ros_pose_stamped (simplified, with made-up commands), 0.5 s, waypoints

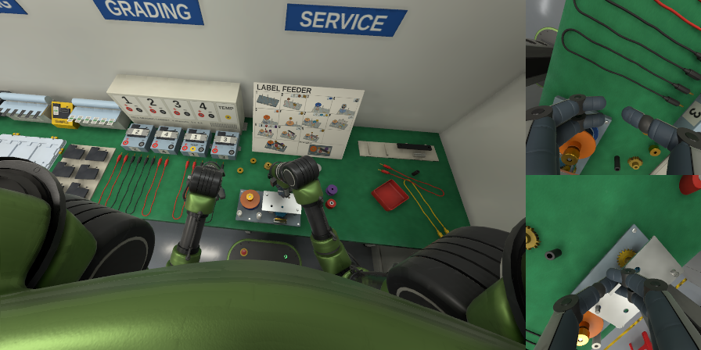R 357 -39 92, -7 -9 -99, -67 -73 11, 0, tips 0 -5 144, 12 0 144, -12 6 145. L 344 202 85, 0 0 -100, 94 35 0, 18, tips 0 18 130, 12 -17 130, -12 -17 131. Base. Camera 92 6 785, 42 4 -91, 10 -100 0
right_pose: {position: {x: 0.3571, y: -0.0394, z: 0.0925}, orientation: {x: 0.931, y: -0.361, z: -0.015, w: 0.054}}
right_gripper: {position: 0.0000}
right_thumb: {thumb_x: 0.0000, thumb_y: -0.0046, thumb_z: 0.1443}
right_index: {index_x: 0.0115, index_y: -0.0002, index_z: 0.1436}
right_middle: {middle_x: -0.0115, middle_y: 0.0065, middle_z: 0.1451}
left_pose: {position: {x: 0.3440, y: 0.2016, z: 0.0850}, orientation: {x: 0.569, y: 0.822, z: -0.002, w: 0.001}}
left_gripper: {position: 0.0181}
left_thumb: {thumb_x: 0.0000, thumb_y: 0.0185, thumb_z: 0.1299}
left_index: {index_x: 0.0115, index_y: -0.0168, index_z: 0.1304}
left_middle: {middle_x: -0.0115, middle_y: -0.0167, middle_z: 0.1307}
base: {forward: 0.0000, left: 0.0000, turn_left: 0.000}

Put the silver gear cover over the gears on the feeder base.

right_pose: {position: {x: 0.3577, y: -0.0379, z: 0.0865}, orientation: {x: 0.931, y: -0.361, z: -0.016, w: 0.054}}
right_thumb: {thumb_x: 0.0000, thumb_y: 0.0103, thumb_z: 0.1367}
right_index: {index_x: 0.0115, index_y: -0.0113, index_z: 0.1378}
right_middle: {middle_x: -0.0115, middle_y: -0.0142, middle_z: 0.1332}
left_pose: {position: {x: 0.3441, y: 0.2006, z: 0.0852}, orientation: {x: 0.569, y: 0.822, z: -0.002, w: -0.003}}
left_gripper: {position: 0.0180}
left_thumb: {thumb_x: 0.0000, thumb_y: 0.0181, thumb_z: 0.1297}
left_index: {index_x: 0.0115, index_y: -0.0167, index_z: 0.1305}
left_middle: {middle_x: -0.0115, middle_y: -0.0167, middle_z: 0.1308}
base: {forward: 0.0003, left: 0.0000, turn_left: 0.000}
